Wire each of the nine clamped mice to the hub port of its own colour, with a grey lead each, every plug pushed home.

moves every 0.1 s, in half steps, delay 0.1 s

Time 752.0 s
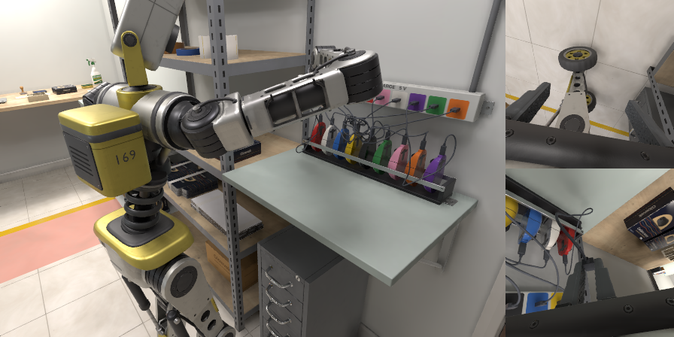C526 R555564501505576565400500508015e550523393 L390727500509592462580515558110e376605510

R601476486500584500500
R605482487500582500500
R611490500500572500500e484478556
R612496513500556500500e487492572
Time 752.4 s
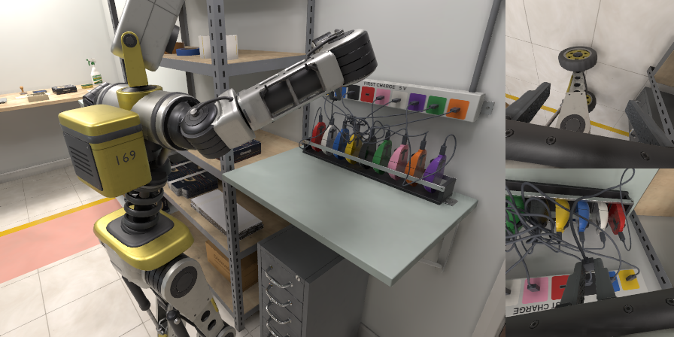C526 R578559499542576550423500564015e547516401 L390727500509592463580515558110e376605510

R589502524500534500500e491508567
R558508528e495516554
R527506518
hold
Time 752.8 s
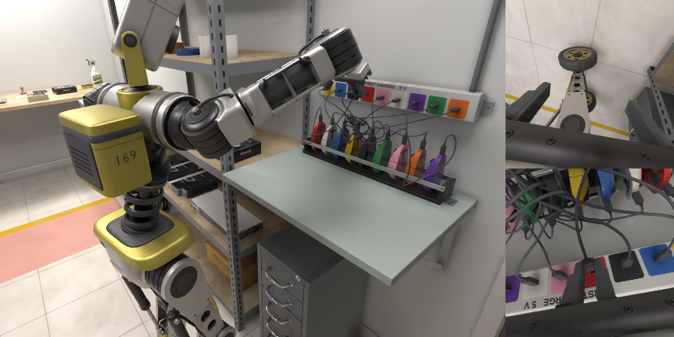C526 R595559503551576540438500579015e546518413 L390727500509592462580515558110e376605510

R499502502
R499502502500500500500
hold
R503502503
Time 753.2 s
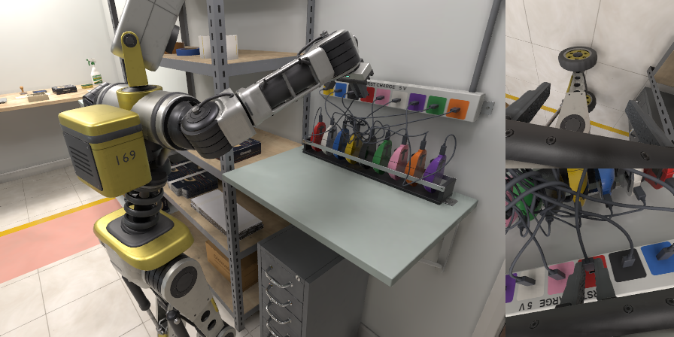C526 R595559504551576540438500579015e546519413 L390727500509592463580515558110e376605510

R507502505500502500500
R510502508
R508500507
R508500507
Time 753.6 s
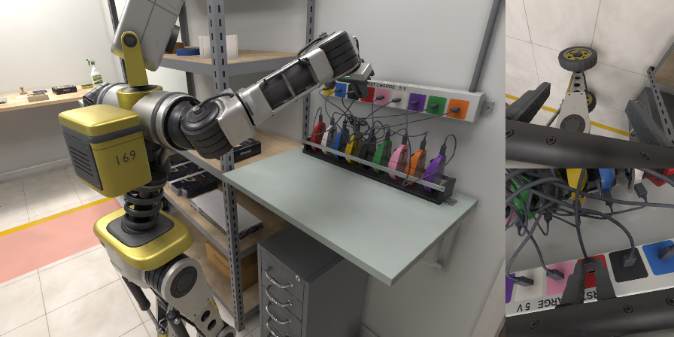C526 R597560505552576540439500579015e545519415 L390727500509592462580515558110e376605510

R507500505
R505500504
hold
hold
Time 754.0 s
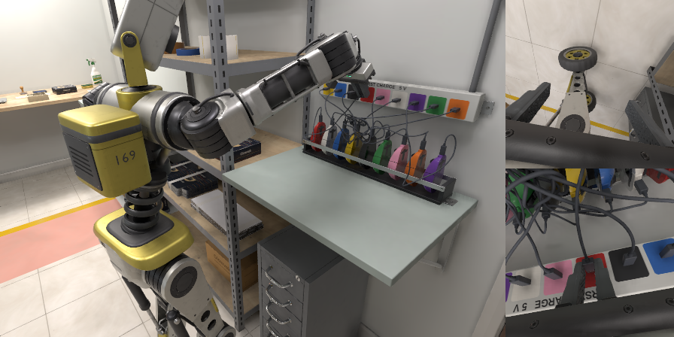C526 R597560506552576539439500579015e545520416 L390727500509592463580515558110e376605510

R510500508503500499500
R517500512503500497500
R519500513
R519500513504500495500
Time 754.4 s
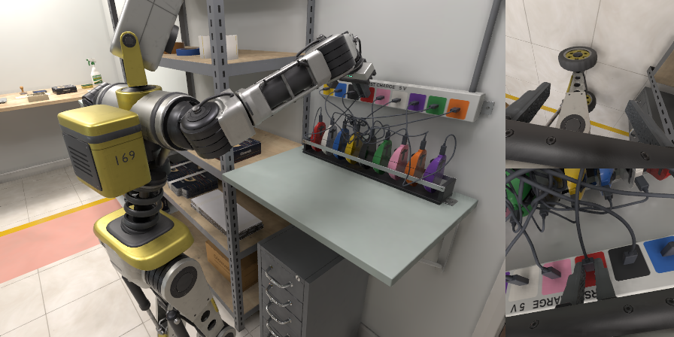C526 R599560507552576540439500579015e545521418 L390727500509592463580515558110e376605510

R519500513
R521500514
hold
hold
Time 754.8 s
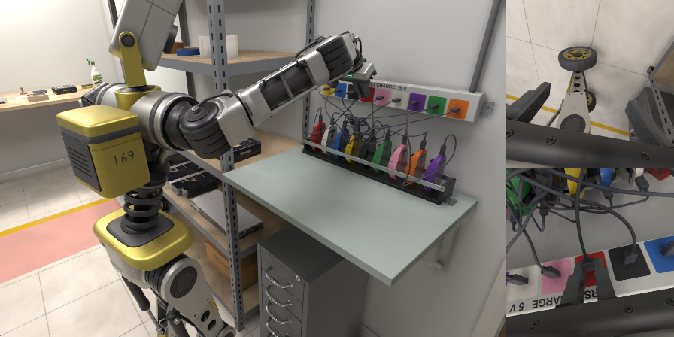C526 R599560507551576540439500579015e545521419 L390727500510592463580515558110e376605510

R515500512
R510500508503500497500
R505500504
R500500500503500499511
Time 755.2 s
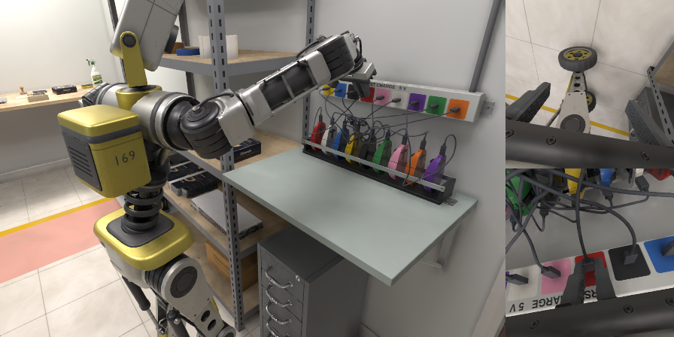C526 R599559507552576540439500579019e545521418 L390727500509592463580515558110e376605510

hold
R500500500500500500500
hold
hold
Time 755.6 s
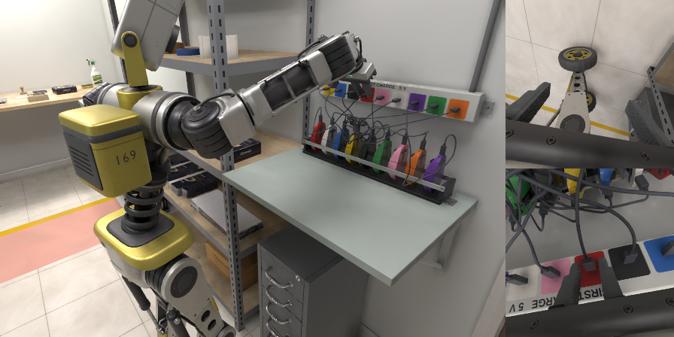C526 R599559507551576540439500579026e545521417 L390727500509592463580515558110e376605510

hold
R489484490
R480468480
R484462469e498474465
R500470460e501480462
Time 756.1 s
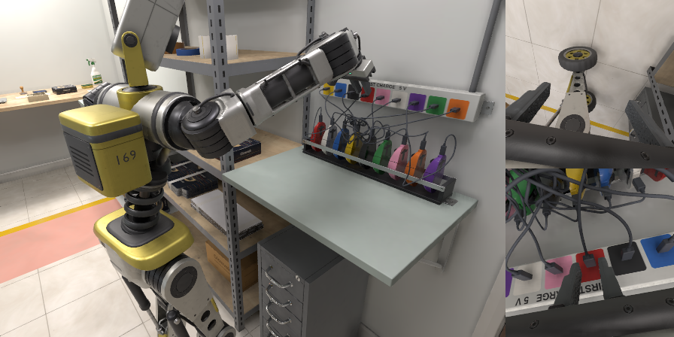C526 R596554503552576540439500579026e545517412 L390727500509592462580515558110e376605510

R519484454499500502500e507494462
R533498457
R540514472497500501500
R542528490
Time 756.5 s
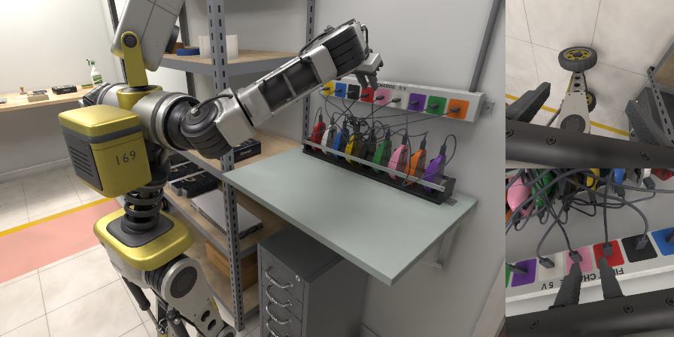C526 R602553494551576540439500579026e547518406 L390727500509592463580515558110e376605510

R535534504
R524532511
R513518511
hold
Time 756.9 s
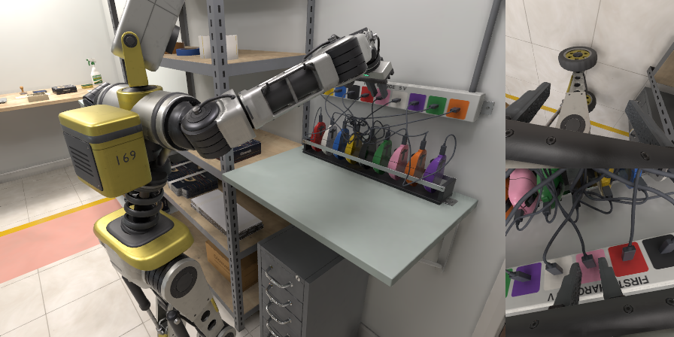C526 R608559496551577539439500579026e548522409 L390727500509592463580515558110e376605510

R500500500
hold
R500500500500500500474
R500498500
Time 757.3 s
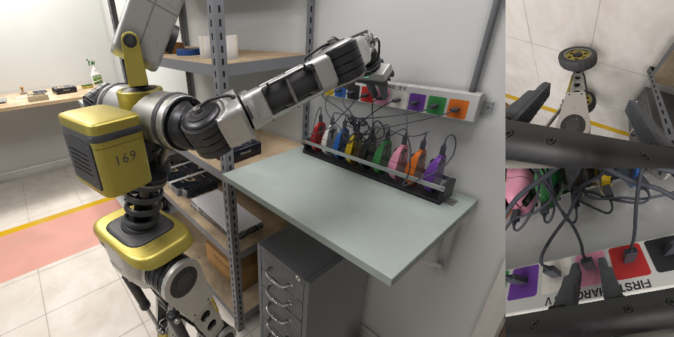C526 R608559496551577539439500579026e548522409 L390727500509592463580515558110e376605510

hold
R501498498501500503500
hold
R501498498500500500500
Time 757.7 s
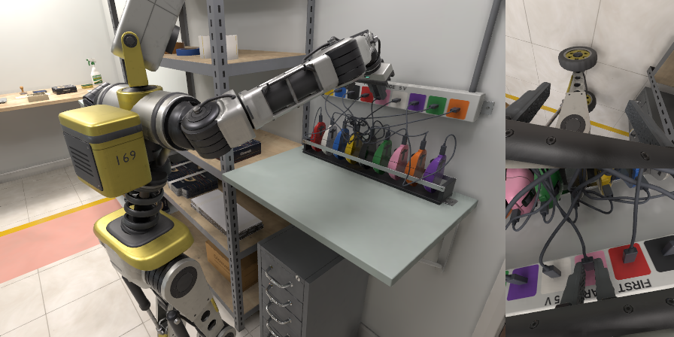C526 R608559496550577540438499579015e548522409 L390727500509592462580515558110e376605510

hold
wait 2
R504498501501500498500
R507498505
R511498506503502497500
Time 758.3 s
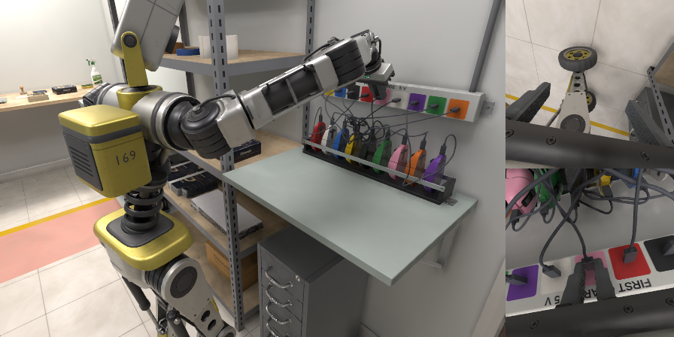C526 R608559496550577540438500579015e548522410 L390727500509592463580515558110e376605510

R514498509504502495500
R516498510
R517498511504500495500
hold
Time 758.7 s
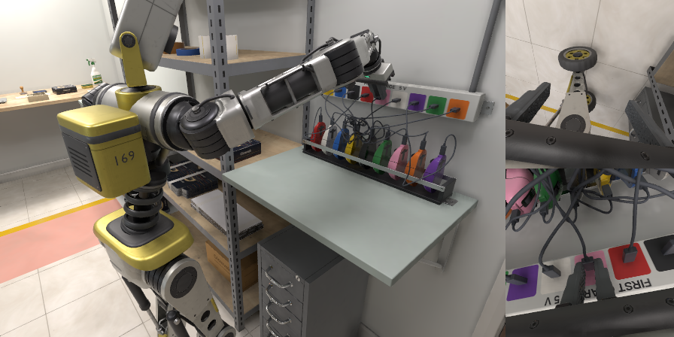C526 R608559496550577539439500579015e548523411 L390727500509592463580515558110e376605510

hold
R509498503503500497500
R501498498501500498500
R498498495
R496498494500500500500
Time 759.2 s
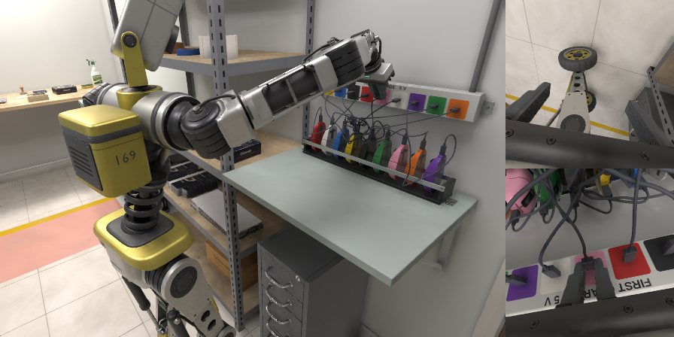C526 R608559496550577539439500579015e548522409 L390727500509592462580515558110e376605510

hold
hold
hold
R497498497
R499498497500500500511
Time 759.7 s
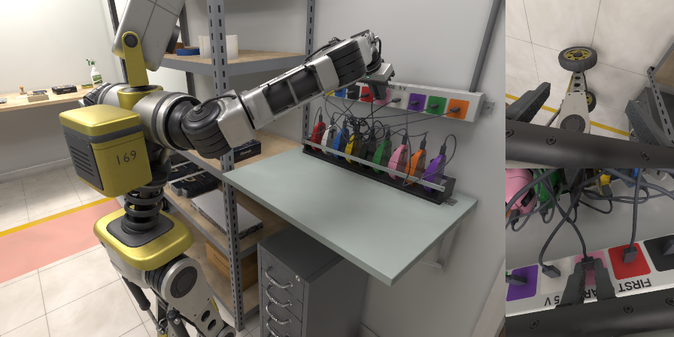C526 R608559496550577540438499579015e548522409 L390727500509592462580516558110e376605510

R501498498
hold
hold
R496498499500500500514
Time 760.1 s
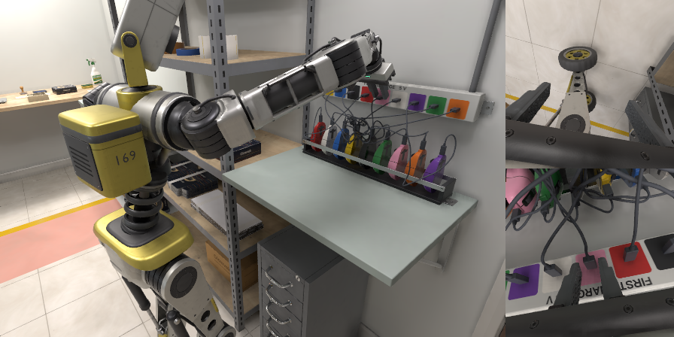C526 R608559496550577540438499579026e548523409 L390727500509592462580515558110e376605510

R481478487e496478482
R465460468
R441462440
R423478414
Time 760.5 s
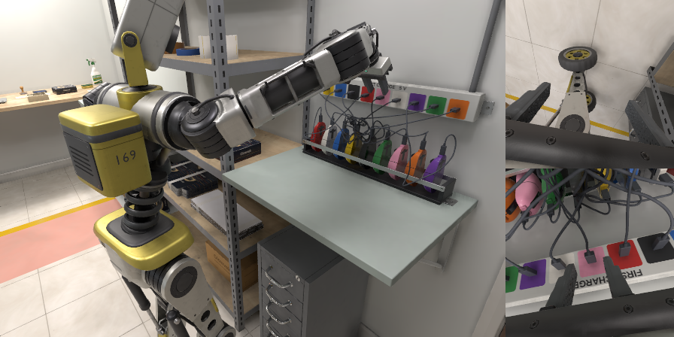C526 R600553489550577540438499579040e548517399 L390727500509592462580515558110e376605510

R417498402e494496381
R418514402e493512391
R432518422e499534415
R454514445e502536443
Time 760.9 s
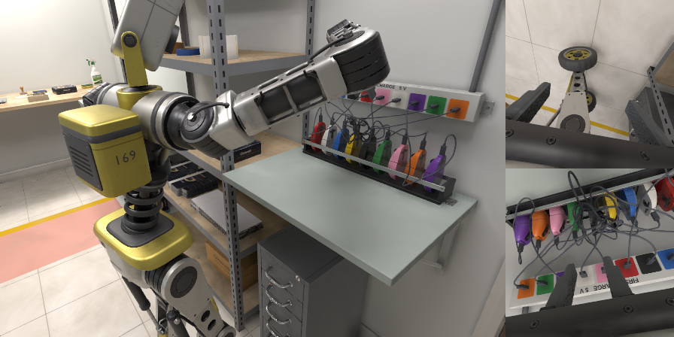C526 R583554469550576540438499579040e547521375 L390727500509592463580515558110e376605510

R477508470e499520472
Re500506494
hold
hold
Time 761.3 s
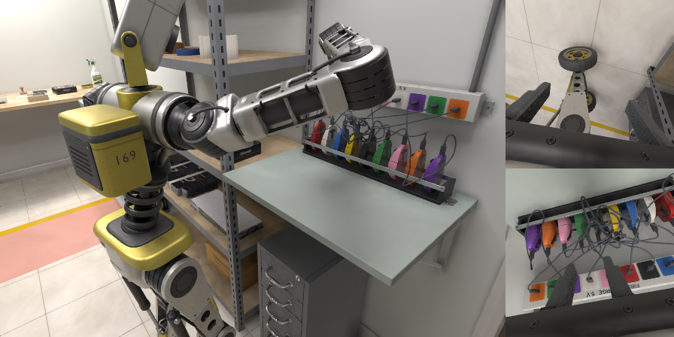C526 R580554465550577540438499579040e547523372 L390727500509592463580515558110e376605510

hold
hold
hold
hold
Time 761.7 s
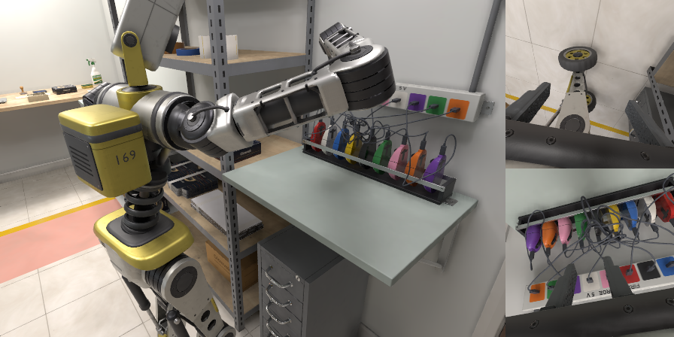C526 R580554465550577540438499579040e547523372 L390727500509592463580515558110e376605510

hold
hold
hold
hold
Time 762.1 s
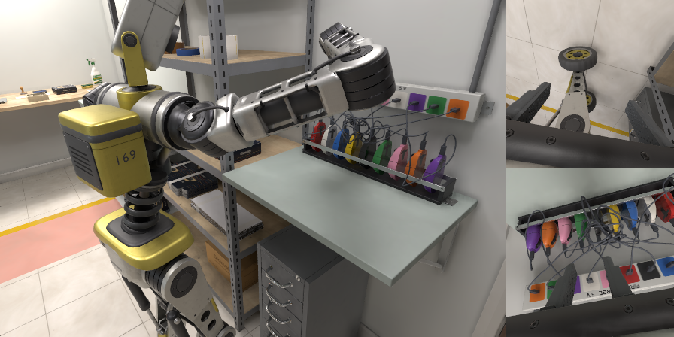C526 R580555465550577540438499579040e547523372 L390727500509592462580515558110e376605510

done
